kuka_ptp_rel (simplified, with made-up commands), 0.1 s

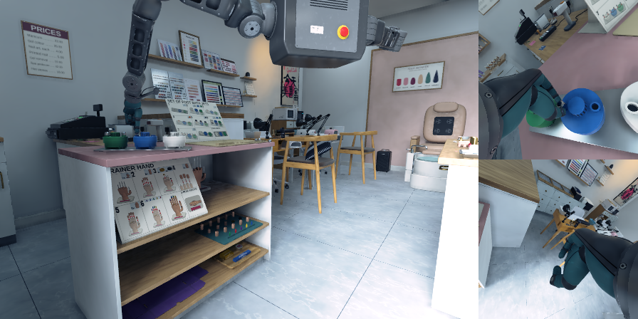R joints 98 70 -75 110 76 -82 40, 544 -333 1260, 1 0 -100, 100 -1 1, 11, tips 17 29 107, 17 65 108, 7 44 74, -10 40 66. L joints 55 114 -109 97 -16 4 114, 247 696 886, 0 0 -100, -95 -33 0, 6, tips 15 -32 125, 15 -61 125, 7 -45 66, -10 -42 58. Torso joints 427. Base. Camera -900 531 916, 96 -25 -15, -25 -97 0

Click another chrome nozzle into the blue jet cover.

R: GRIP(10.8)
L: PTP_REL {A1 0.06, A2 -0.25, A3 -0.06, A4 -0.17, A5 0.06, A6 -0.08, A7 0.00}
L: GRIP(0.0)
